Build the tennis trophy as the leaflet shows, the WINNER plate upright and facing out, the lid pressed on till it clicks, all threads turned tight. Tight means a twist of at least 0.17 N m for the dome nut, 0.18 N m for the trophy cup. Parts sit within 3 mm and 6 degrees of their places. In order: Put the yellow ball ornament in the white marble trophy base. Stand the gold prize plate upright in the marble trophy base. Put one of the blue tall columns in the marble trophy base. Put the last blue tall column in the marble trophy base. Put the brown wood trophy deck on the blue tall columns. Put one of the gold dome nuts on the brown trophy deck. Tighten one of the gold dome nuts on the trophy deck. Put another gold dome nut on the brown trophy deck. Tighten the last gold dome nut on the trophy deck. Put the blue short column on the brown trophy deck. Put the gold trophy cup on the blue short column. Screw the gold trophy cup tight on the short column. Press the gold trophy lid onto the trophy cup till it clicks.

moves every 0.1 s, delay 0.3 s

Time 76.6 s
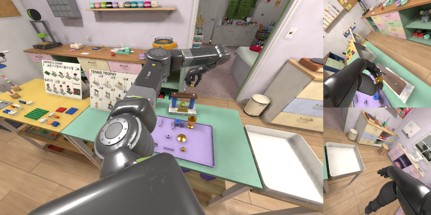C542 R625556228500600500591500541096t515488623i521606624m504606625r487607622l472604602e601544147 L550591405500600500590500457017t516470624i524439625m506437625r490458556l478458551e504542359 E566542

L499519500
L499508499
hold
hold
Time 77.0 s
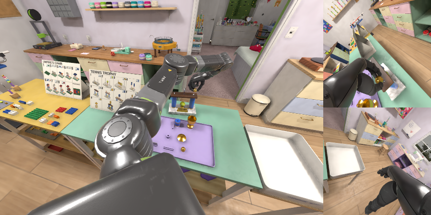C542 R625556228500600500591500541096t515488623i521606624m504606625r487607622l472604602e601544147 L554605406500600500594501466017t516470624i524439625m506437625r490458556l478458551e511548357 E566542

hold
hold
hold
Lt499491497r500499500
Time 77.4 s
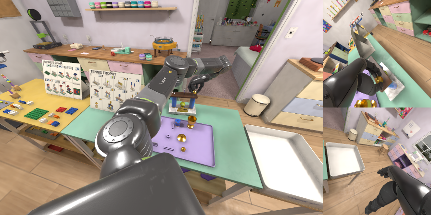C542 R625556228500600500591500541096t515488623i521606624m504606625r487607622l472604602e601544147 L554606407500600501594500466017t516470624i524439625m506437625r490458556l478458551e511548357 E566542

hold
L498498498
hold
L498498498
hold
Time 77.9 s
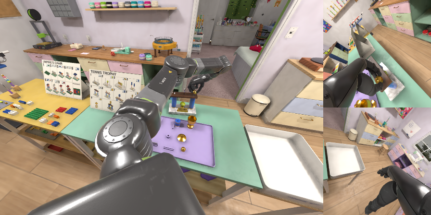C542 R625556228500600500591500541096t515488623i521606624m504606625r487607622l472604602e601544147 L554606406500600501594500466017t515470624i524439625m506437625r490457556l478458551e511548357 E566542

hold
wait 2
L499499500499500500500
L499500500
L499500500
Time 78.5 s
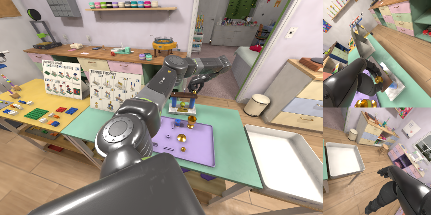C542 R625556228500600500591500541096t515488623i521606624m504606625r487607622l472604602e601544147 L553606406500600501594500466018t515470624i524439625m506437625r490457556l478458551e510548357 E566542

L499500499
L499500500
Lt501491498i498505498
L499500499
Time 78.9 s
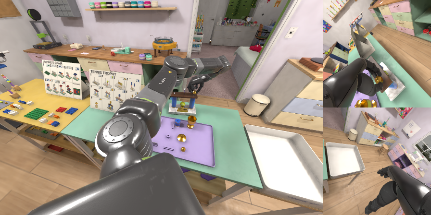C542 R625556228500600500591500541096t515488623i521606624m504606625r487607622l472604602e601544147 L553607407500600500594500466018t515470624i524439625m506437625r490457556l478458551e511548357 E566542

L499501499
L499501499
L499501499
L500502499
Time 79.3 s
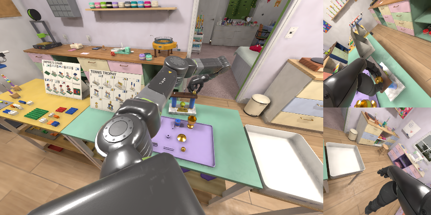C542 R625556228500600500591500541096t515488623i521606624m504606625r487607622l472604602e601544147 L553607407500600500594500466018t515471624i523439625m506437625r490457556l478458551e511549357 E566542

L499504499
L499505498
L499503498
hold
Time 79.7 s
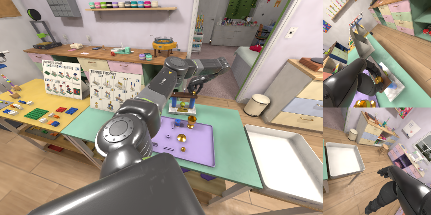C542 R625556228500600500591500541096t515488623i521606624m504606625r487607622l472604602e601544147 L553609407500600500594500466018t515471624i523439625m506437625r490457556l478458551e511549357 E566542

L499498498
hold
hold
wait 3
L500498498500508500500
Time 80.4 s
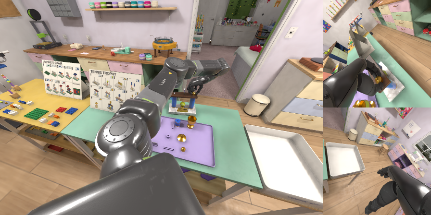C542 R625556228500600500591500541096t515488623i521606624m504606625r487607622l472604602e601544147 L553610407500600500594500466018t515471624i523439625m506437625r490457556l478458551e511550357 E566542

L500498498501518500500
L500498499501535499500
L500498499500550499500
L500498498500560500500e442494512
L500499498500561500500
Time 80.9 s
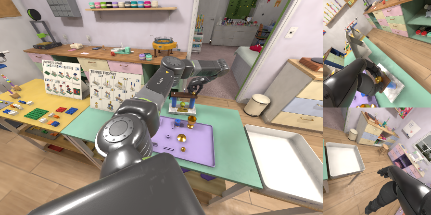C542 R625556228500600500591500541096t515488623i521606624m504606625r487607622l472604602e601544147 L553610407500600500584500445017t516470624i523438625m506437625r490457556l478458551e504548359 E566542

L500499498500561500500
L500499498500561499500t498491498
L500499497500561499500
L500499497500559499500
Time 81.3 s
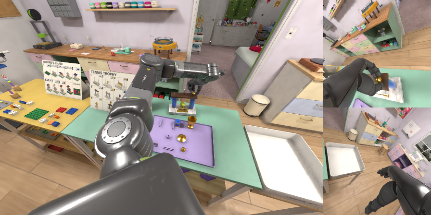C542 R625557228500600500591500541096t515488623i521606624m504606625r487607622l472604602e601544147 L554610407500600500518500402017t516470624i523438625m506437625r490457556l478458551e482548363 E566542

L500499498500553500500
L499499498500546500500
L499499498499542499500
L499499499499540499500
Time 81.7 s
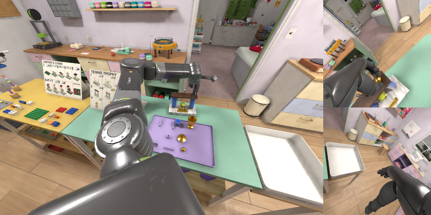C542 R626557228500600500591500541096t515488623i521606624m504606625r487607622l472604602e601544147 L554610406500600500442500418018t514470624i523438625m506437625r490457556l478458551e465551362 E566542

L499499499500540499500
L499499499500540500500
L499499499500542500500
L500498499500544500500
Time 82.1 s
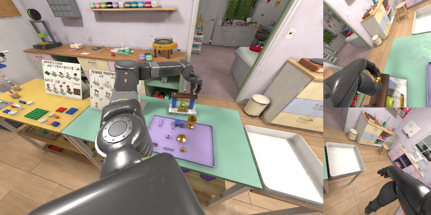C542 R626557228500600500591500541096t515488623i521606624m504606625r487607622l472604602e601544147 L553610406500600499408500461018t514470624i523439625m506437625r490457556l478458551e463552361 E566542

L500499499500545499500
L500499499500544499500
L500499499501542499500
L500499499501538500500
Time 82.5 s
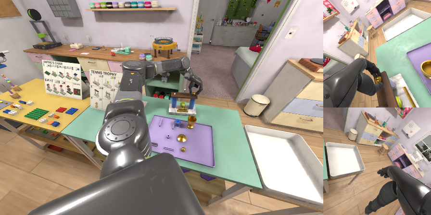C542 R626557228500600500591500541096t515488623i521606624m504606625r487607622l472604602e601544147 L553610406499600499401500516018t514470624i523439625m506437625r490457556l478458551e473554363 E566542

L500498498500525500500
L500498498500512501500
hold
hold
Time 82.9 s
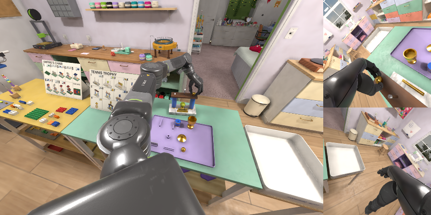C542 R626557228500600500591500541096t515488623i521606624m504606625r487607622l472604602e601544147 L553610406501600499420501560017t515471625i523439625m506438625r490457556l478458551e492556362 E566542

Lt500490497i500504499m501503499
hold
hold
hold
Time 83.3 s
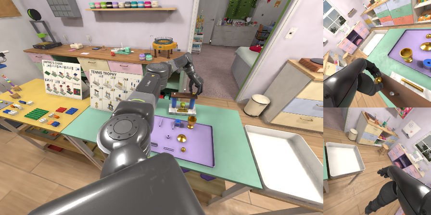C542 R625557228500600500591500541096t515488623i521606624m504606625r487607622l472604602e601544147 L553610406500600500422500563017t515471625i523439625m506438625r490457556l478458551e493556362 E566542

L501498497
hold
hold
L500498498
hold
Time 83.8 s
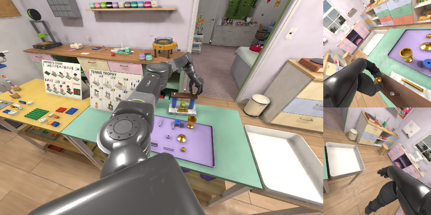C542 R626557228500600500591500541096t515488623i521606624m504606625r487607622l472604602e601544147 L553610406500600500422500563018t515471624i524440625m507438625r490457556l478458551e493556362 E566542

L500498498500498500500t500495499i499501500m500502500
L500498499500496500500t500501500i500501500m500501500
L500498500500490500500i500499500m500499500
L499499500500482500500t500501500i500498500m500498500
L499499500500471500500t500501500i500497500m500497500
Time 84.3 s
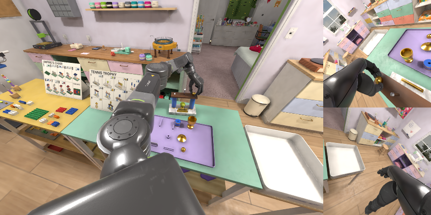C542 R626557228500600500591500541096t515488623i521606624m504606625r487607622l472604602e601544147 L553610406499600499421500561019t515472625i524439625m507438626r490457556l478458551e492556362 E566542

L498499499501459500500t500502500i500497500m500496500
L499498498501452499500t500503500i500497500m500496500
L499497497501453499500t500502500i500497500r500501502l500501501
L500498497500456499500t501500500i500497500r500502504l500501503
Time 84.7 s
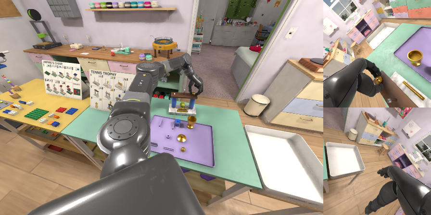C542 R625557228500600500591500541096t515488623i521606624m504606625r487607622l472604602e601544147 L553611406499600499404499529024t515474625i524436625m507435625r490457556l478458551e477555363 E566542

L501498498500459499500t500499500r500503505l500501504
L501499499500459499500i500498500r500501506l501502506
L501499499500459500500t500499500
L500499499500458500500r500500504l500500503
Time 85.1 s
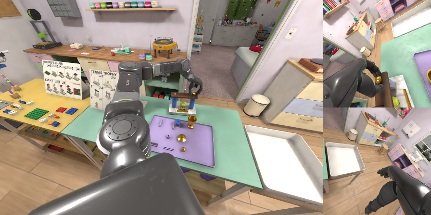C542 R626557228500600500591500541096t515488623i521606624m504606625r487607622l472604602e601544147 L553610406499600499405499470028t515476625i524433625m507432626r490459559l478459553e464554362 E566542

L500498499500455500500l500500502
L501498499501452500500r500500502
L502498499501448500500
L501499500500444500500r500500501
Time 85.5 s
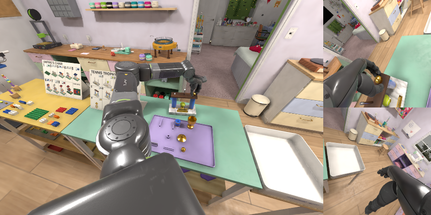C542 R626557228500600500591500541096t515488623i521606624m504606625r487607622l472604602e601544147 L553611406500600499436499423028t515475625i524432625m507432626r490460565l478460558e463553361 E566542

L501499500500441500500l501501501
L500499500500440501500
L500499499500440502500
L500499499500440501500e561484493
